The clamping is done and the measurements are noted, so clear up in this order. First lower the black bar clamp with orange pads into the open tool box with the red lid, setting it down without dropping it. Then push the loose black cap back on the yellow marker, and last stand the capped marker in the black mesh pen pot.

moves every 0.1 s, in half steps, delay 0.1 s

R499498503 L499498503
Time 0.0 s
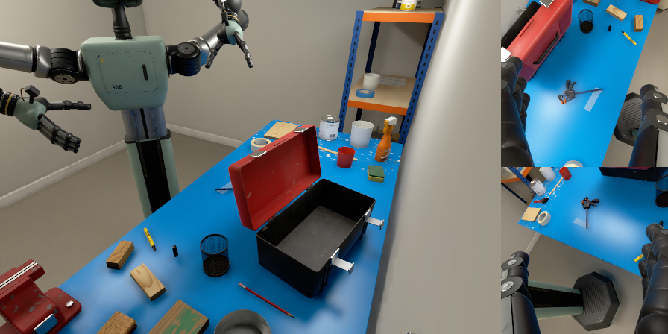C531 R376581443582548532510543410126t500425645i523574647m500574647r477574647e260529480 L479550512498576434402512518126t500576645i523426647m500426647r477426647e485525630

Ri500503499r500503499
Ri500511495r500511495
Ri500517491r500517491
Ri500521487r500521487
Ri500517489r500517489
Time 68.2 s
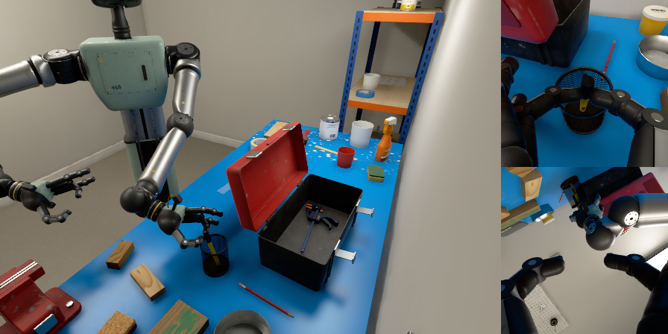C531 R370633417597522489519459589040t500470629i523601631m500528631r477603629e258571475 L466648398588540475470506405006t500514630i523423645m500491631r477423645e435603495

hold
Lt500498499m500504498
Lt500500501m500501500
Lt500501500m500499500
hold
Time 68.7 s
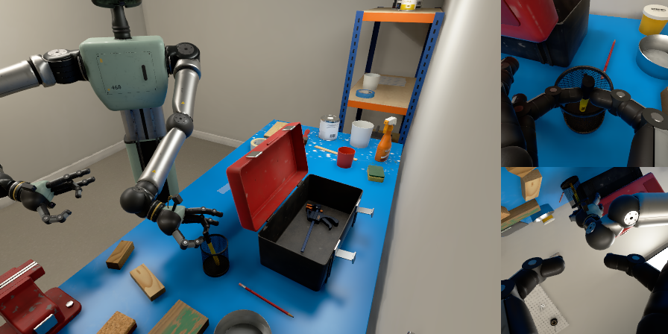C531 R370633417597522489519459589040t500470629i523601631m500528631r477603629e258571475 L466648398588540474470506405006t500515630i523423645m500491631r477423645e434603495

Lt500502499m500498500
Lt500504499i500488494m500494499r500489494
Lt500507499i500485492m500491499r500486493
Lt500508500i500481489m500490499r500482490
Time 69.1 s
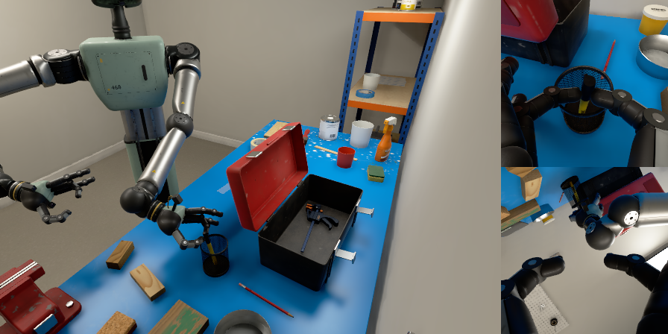C531 R370633417597522489519459589040t500470629i523601631m500528631r477603629e258571475 L466648398588540474470506405010t500516629i523421644m500489631r477421644e434603495

Lt500505500m500493500r500488492
L500498504t500502500i500491494r500489492
Li500494495r500492494
Li500496496
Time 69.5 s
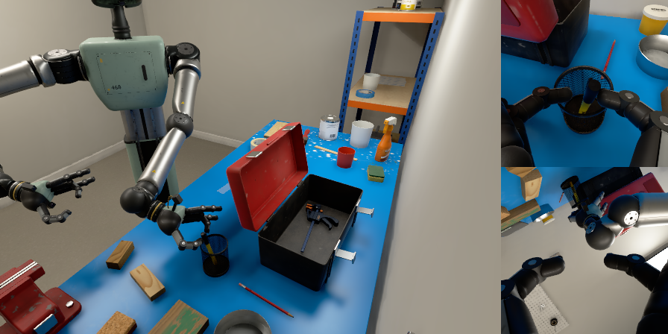C531 R370633417597522489519459589040t500470629i523601631m500528631r477603629e258571475 L466648398588540475470506405025t500523629i523402633m500479630r477403634e434603495

L497484506t500502500m500498500r500498498
L486460508t500505500i500498498m500494500
L466448512496496497500t500509500m500491500r500499499
L439454517493490495500r500497497
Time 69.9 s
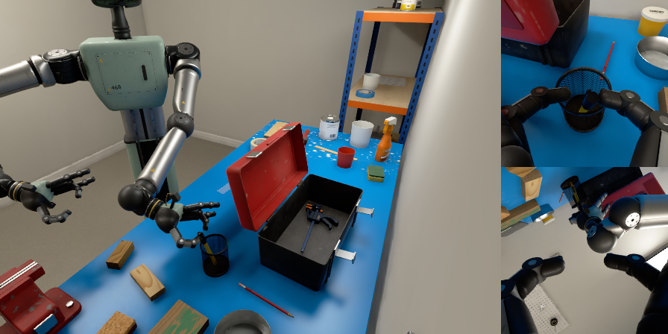C531 R370633417597522490519459589040t500470629i523601631m500528631r477603629e258571475 L465645399588540474470506405029t500524629i523398629m500477631r477399631e436602494

L429464520492490493500e440482490
L438472520494492494500r500497497e454486495
L464482517496494497500r500497497
L491490512
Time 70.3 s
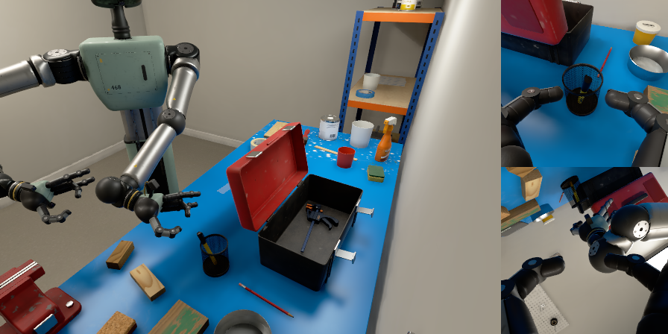C531 R370633417597522489519459589040t500470629i523601631m500528631r477603629e258571475 L451637402591535478476502403043t500531628i523398629m500470631r477399631e427598492

hold
hold
hold
L498496505
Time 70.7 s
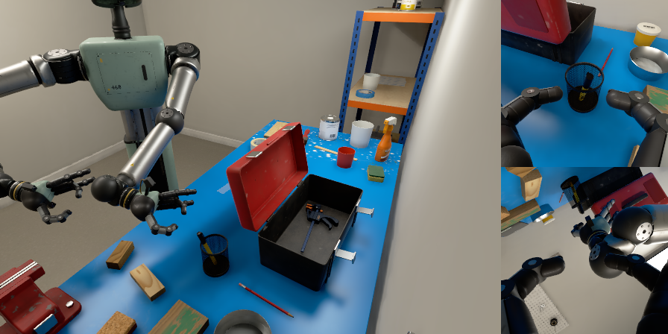C531 R371633417597522490519459589040t500470629i523601631m500528631r477603629e259571475 L450636403591535479477502403044t500532629i523398629m500470631r477400631e427597492

hold
hold
hold
hold
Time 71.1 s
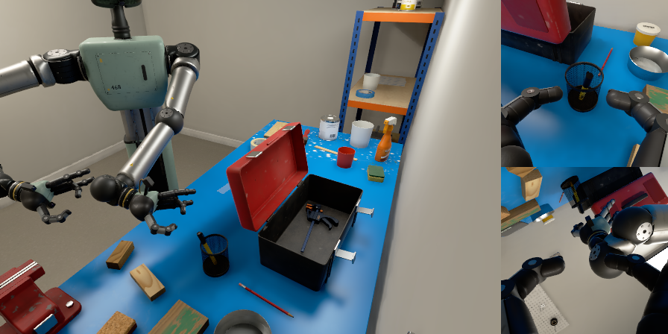C531 R370633417597522489519459589040t500470629i523601631m500528631r477603629e258571475 L449636403592534479477502403044t500532629i523398629m500470631r477400631e427597492

hold
hold
hold
hold
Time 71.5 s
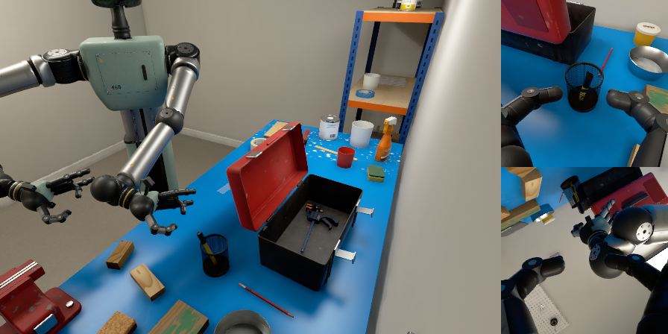C531 R370633417597522489519459589040t500470629i523601631m500528631r477603629e258571475 L449636403592534479477502403044t500532629i523398629m500470631r477400631e427597492

hold
hold
hold
hold
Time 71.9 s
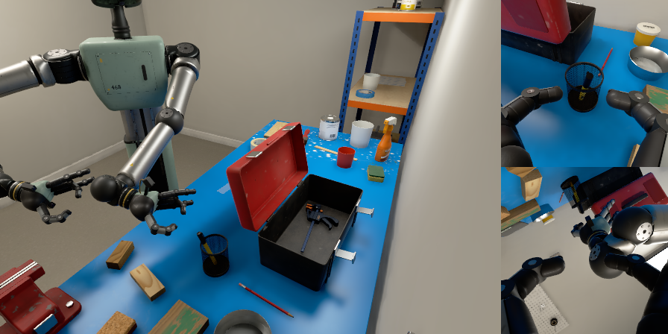C531 R370633417597522489519459589040t500470629i523601631m500528631r477603629e258571475 L449636403592534479477502403044t500532629i523398629m500470631r477400631e427597492

done
